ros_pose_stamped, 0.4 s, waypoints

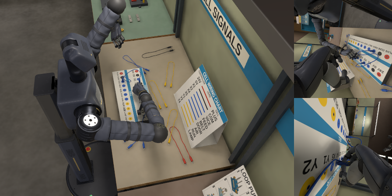R 388 221 68, 49 63 -60, -75 65 7, 0, tips 15 37 106, 18 57 109, 6 45 62, -10 43 55, -22 42 51. L 297 420 291, 51 -25 -82, 40 92 -3, 14, tips 18 -27 106, 17 -67 108, 7 -44 74, -10 -41 66, -21 -39 59. Base. Camera 199 -857 1385, 12 60 -79, 98 -19 1
right_pose: {position: {x: 0.3881, y: 0.2214, z: 0.0681}, orientation: {x: -0.356, y: 0.822, z: 0.214, w: 0.390}}
right_gripper: {position: 0.0000}
right_thumb: {thumb_x: 0.0148, thumb_y: 0.0367, thumb_z: 0.1057}
right_index: {index_x: 0.0183, index_y: 0.0571, index_z: 0.1091}
right_middle: {middle_x: 0.0065, middle_y: 0.0450, middle_z: 0.0622}
right_ring: {ring_x: -0.0100, ring_y: 0.0432, ring_z: 0.0554}
right_little: {little_x: -0.0222, little_y: 0.0420, little_z: 0.0510}
left_pose: {position: {x: 0.2973, y: 0.4202, z: 0.2911}, orientation: {x: 0.191, y: 0.936, z: -0.074, w: 0.288}}
left_gripper: {position: 0.0136}
left_thumb: {thumb_x: 0.0176, thumb_y: -0.0268, thumb_z: 0.1065}
left_index: {index_x: 0.0173, index_y: -0.0669, index_z: 0.1078}
left_middle: {middle_x: 0.0066, middle_y: -0.0439, middle_z: 0.0742}
left_ring: {ring_x: -0.0098, ring_y: -0.0407, ring_z: 0.0660}
left_little: {little_x: -0.0209, little_y: -0.0395, little_z: 0.0594}
base: {forward: 0.0000, left: 0.0000, turn_left: 0.000}

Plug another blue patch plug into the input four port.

right_pose: {position: {x: 0.3887, y: 0.2176, z: 0.0565}, orientation: {x: -0.355, y: 0.828, z: 0.219, w: 0.376}}
right_thumb: {thumb_x: 0.0205, thumb_y: 0.0575, thumb_z: 0.0926}
right_index: {index_x: 0.0234, index_y: 0.0353, index_z: 0.0927}
right_middle: {middle_x: 0.0065, middle_y: 0.0443, middle_z: 0.0628}
right_ring: {ring_x: -0.0099, ring_y: 0.0428, ring_z: 0.0554}
right_little: {little_x: -0.0218, little_y: 0.0420, little_z: 0.0512}
left_pose: {position: {x: 0.2986, y: 0.4205, z: 0.2908}, orientation: {x: 0.191, y: 0.936, z: -0.074, w: 0.287}}
left_thumb: {thumb_x: 0.0179, thumb_y: -0.0264, thumb_z: 0.1068}
left_index: {index_x: 0.0170, index_y: -0.0667, index_z: 0.1078}
left_middle: {middle_x: 0.0066, middle_y: -0.0432, middle_z: 0.0736}
left_ring: {ring_x: -0.0099, ring_y: -0.0410, ring_z: 0.0661}
left_little: {little_x: -0.0211, little_y: -0.0395, little_z: 0.0593}
